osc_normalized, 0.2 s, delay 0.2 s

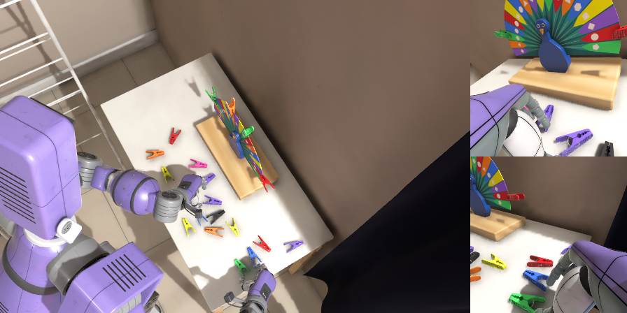R 365 -343 45, 6 49 -87, 99 -11 0, 21, tips 15 21 124, 15 73 125, 6 43 74, -10 40 66. L 440 -69 43, 14 -22 -97, -85 -53 0, 28, tips 15 -17 124, 15 -76 125, 6 -43 74, -10 -40 66. Base. Camera 163 -423 1462, 29 24 -93, 68 -73 3

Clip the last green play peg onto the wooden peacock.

[0.000, 0.028, -0.076, -0.006, -0.005, -0.004, 0.69, 0.000, 0.006, 0.000, 0.000, 0.000, 0.000, 0.000, 0.000, 0.000, 0.000, 0.000, 0.000, 0.013, -0.021, -0.065, 0.002, 0.002, 0.016, 0.42, 0.000, 0.000, 0.000, 0.000, 0.000, 0.000, 0.000, 0.000, 0.000, 0.000, 0.000, 0.000, 0.000, 0.000, 0.000]
